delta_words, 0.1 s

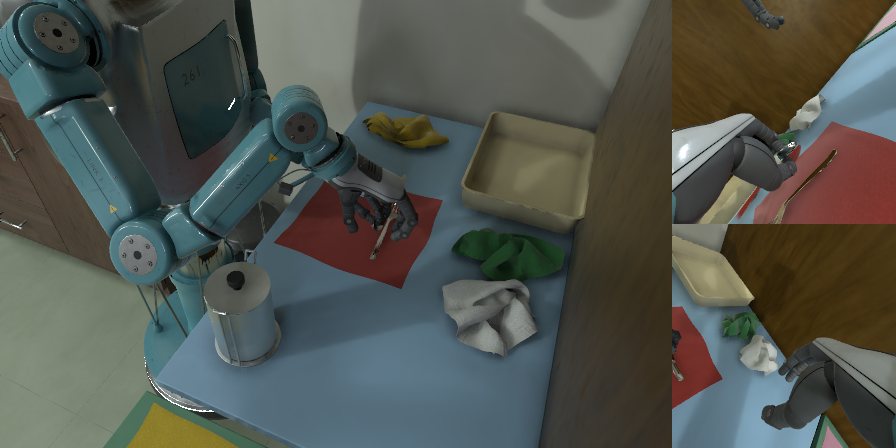R 58 550 559, 0 100 0, 99 0 -11, 49, tips 15 15 124, 21 79 125, 4 79 125. L 77 724 761, 45 88 -14, -76 46 47, 0, tips 17 -42 121, 20 -56 124, 4 -57 124. Base. Camera 1582, 0 70 72, 100 0 0

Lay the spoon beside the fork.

R right 0 close 1t501500500i500500500m500500500 L left 6 down 6 near 17 tipnear 1 ccw 2 tipright 2t502483492i500514494m500505497 B500500500
